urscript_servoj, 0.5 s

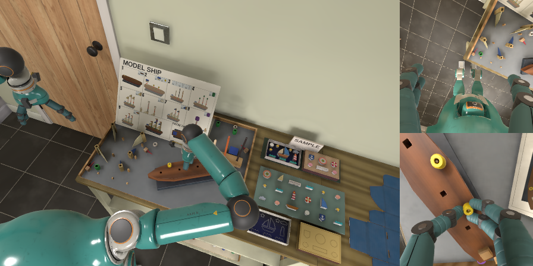R joints 132 119 -104 123 101 -82 49, 385 -423 902, 5 2 -100, 94 -33 5, 5, tips 0 -12 145, 12 13 147, -12 7 146. L joints 140 48 -61 86 -63 115 -11, 438 45 1148, 0 0 -100, 0 -100 0, 126, tips 0 75 145, 12 -74 147, -12 -74 147. Torso joints 377. Base. Camera -85 -364 1839, 55 -11 -83, -7 -99 8
servoj([2.3042, 2.0682, -1.8165, 2.1502, 1.7601, -1.4347, 0.8607]) # right
rq_move(245) # right
set_thumb([0.000, -0.012, 0.145]) # right
set_index([0.012, 0.013, 0.147]) # right
set_middle([-0.012, 0.007, 0.146]) # right
servoj([2.4468, 0.8342, -1.0634, 1.4966, -1.0946, 2.0128, -0.1838]) # left
rq_move(0) # left
set_thumb([0.000, 0.075, 0.145]) # left
set_index([0.012, -0.074, 0.147]) # left
set_middle([-0.012, -0.074, 0.147]) # left
set_torso([0.377])
set_base([0.000, 0.000, 0.0000])

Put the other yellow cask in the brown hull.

servoj([2.3035, 2.0683, -1.8176, 2.1504, 1.7593, -1.4334, 0.8608]) # right
rq_move(212) # right
set_thumb([0.000, -0.020, 0.145]) # right
set_index([0.012, 0.022, 0.147]) # right
set_middle([-0.012, 0.021, 0.146]) # right
